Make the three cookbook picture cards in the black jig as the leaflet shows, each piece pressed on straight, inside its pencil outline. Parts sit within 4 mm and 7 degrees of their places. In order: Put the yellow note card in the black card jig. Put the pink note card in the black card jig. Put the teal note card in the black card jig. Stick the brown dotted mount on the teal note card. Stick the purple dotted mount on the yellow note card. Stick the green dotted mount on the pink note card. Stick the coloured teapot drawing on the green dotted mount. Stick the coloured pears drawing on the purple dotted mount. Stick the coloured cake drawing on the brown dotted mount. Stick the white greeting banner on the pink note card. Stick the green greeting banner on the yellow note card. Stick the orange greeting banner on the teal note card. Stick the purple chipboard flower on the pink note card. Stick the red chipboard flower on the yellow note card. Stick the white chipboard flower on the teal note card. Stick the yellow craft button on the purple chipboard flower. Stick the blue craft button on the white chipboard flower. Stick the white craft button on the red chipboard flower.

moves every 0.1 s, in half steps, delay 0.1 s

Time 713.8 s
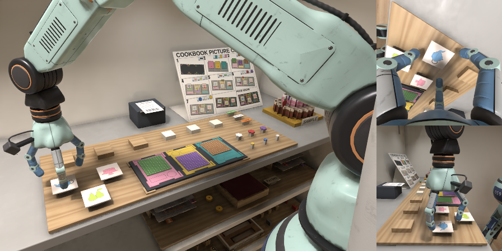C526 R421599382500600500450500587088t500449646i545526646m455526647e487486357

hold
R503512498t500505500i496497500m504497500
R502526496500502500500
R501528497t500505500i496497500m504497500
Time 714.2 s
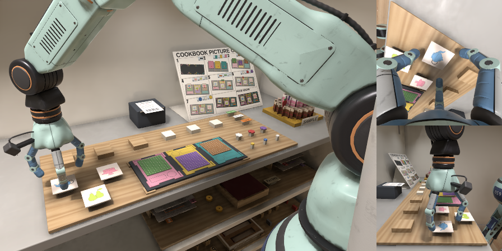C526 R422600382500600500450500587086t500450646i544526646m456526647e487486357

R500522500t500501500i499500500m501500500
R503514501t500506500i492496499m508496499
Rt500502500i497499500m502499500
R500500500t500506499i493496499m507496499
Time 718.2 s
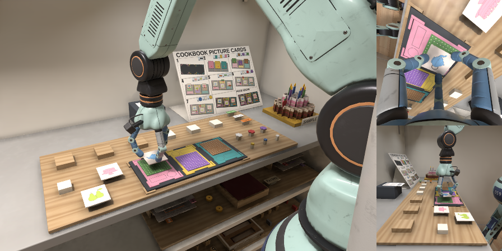C526 R477600407500600499450501587052t500469645i532517646m468516646e514468370

hold
R500500500
hold
hold
R499510498
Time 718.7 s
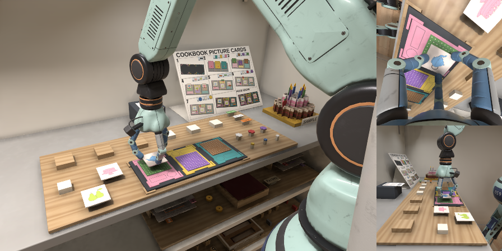C526 R476601407500600500450500587052t500469645i532517646m468516646e513468371

R499518498
R500520500
R500518500
R500516500
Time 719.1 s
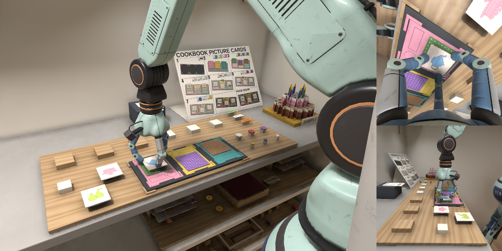C526 R476604407500600500450501587052t500469645i532517646m468516646e512470372

R500512500
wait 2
R502504499
R502500499t500501500i493498499m507498499
Rt500494501i500502500m500502500
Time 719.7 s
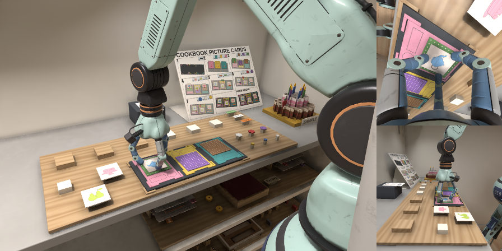C526 R476606407500600500450500587052t500468645i532516646m468516646e511471373

R500500500t500490502i504505501m496505501
Rt500489501i505505500m494506500
Ri505505500
Rt500498500i503502500
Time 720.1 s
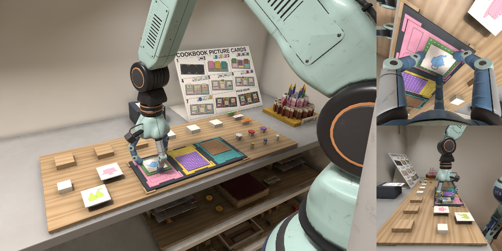C526 R476606407500600500450500587066t500458647i535520646m464520646e511471373

R500496500i501500500m499500500
R500480500
R496460498m501500500
R481446479
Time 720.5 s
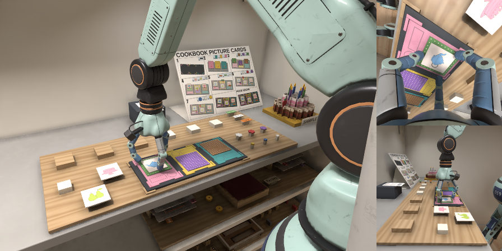C526 R476603407500600500450500587070t500457647i537521646m463521646e512470372

R461440458
R443460438
R432482431500500500500
R426496425
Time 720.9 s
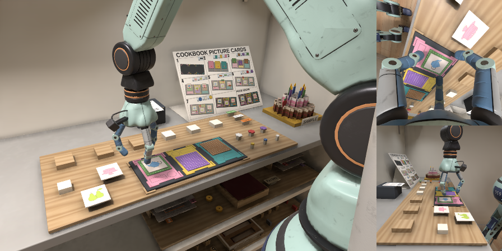C526 R465592395500600500450500587069t500457647i537521646m463522646e511464362

R428500424
R429502423
R432506428
R445516442
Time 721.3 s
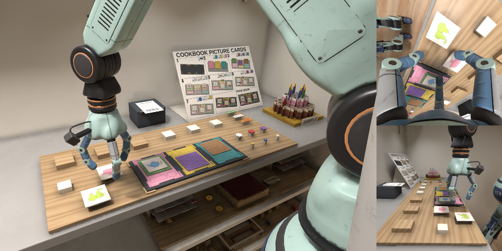C526 R452593380501600500451500587069t500457647i537521646m463522646e506465356

R459524457498502501500
R478526478
R494524494
R500516500
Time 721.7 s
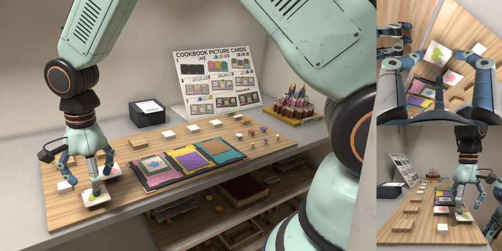C526 R444598372501600500451500587069t500457647i537521646m463522646e499470353

R500508500
R500504500
hold
hold
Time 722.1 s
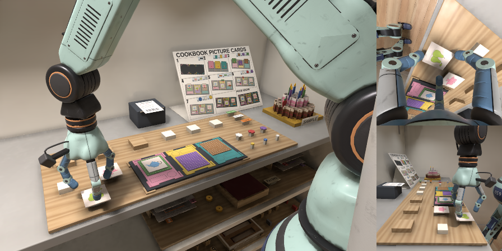C526 R444599372500600500451501587069t500457647i537521646m463522646e498471353

R503512501500498500500t500498500i501501500m498501500
R504524500
R503528498500498500500
R502524499
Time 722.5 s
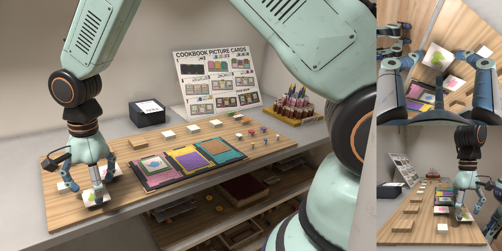C526 R445604372500600500450501587072t500456647i538522646m462522646e496473354

hold
R500504500
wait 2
Rt500505500i496498500m504497500
hold
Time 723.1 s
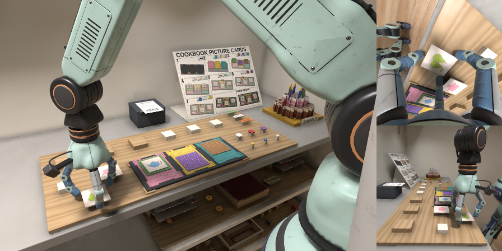C526 R445605372500600500450500587072t500456647i538522646m462522646e496474355

Rt500505500i496498500
Rt500505500i496498500m504498500
Rt500505500i496498500m504498500
Rt500501500i501500500m504498500
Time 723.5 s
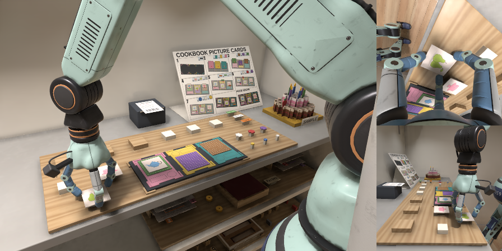C526 R445605372500600500450500587062t500462647i534520646m466520646e496474355

Rt500503499i497498499
Rt500506498i492496498m506497498
Rm506497499
Rt500506499i493496499m507496499
Ri492496499m507496499
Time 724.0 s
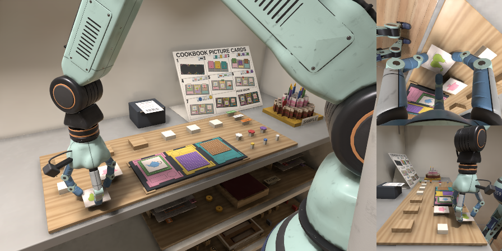C526 R445605372500600500450500587054t500468645i532518646m468517646e496474354

Rt500504499i491496498m509496498
Rt500504499i490495497m510496497
Rt500505499i489495497m510495497
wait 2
R502500499
R502492499
R503474501
R508460505
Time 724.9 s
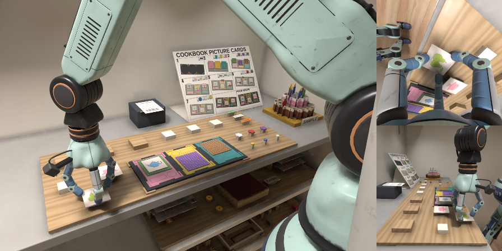C526 R445604372500600500450500587052t500469645i532517646m468516646e496473354

R531454521
R558458540
R576474550
R586490556
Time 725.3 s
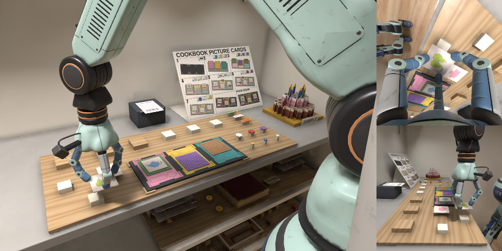C526 R454594378500600500450500587052t500469646i532517646m468516646e507464356

R586500556
R586500559
R586500559502502499500
R587500558
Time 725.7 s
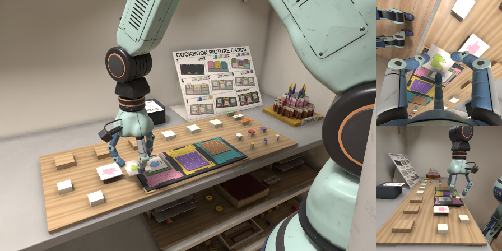C526 R470594389499600499450500587052t500469645i532517646m468516646e514462360

R587500558
R586500556
R586502556
R584506555
